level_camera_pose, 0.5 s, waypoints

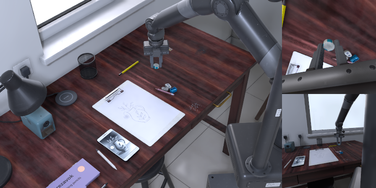R 29 1139 1377, 0 100 -1, 100 0 4, 27. Camera 1207, -3 69 72, 100 4 0
R507785594500600499600500504027

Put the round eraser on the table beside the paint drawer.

R522787619500600500600500504017
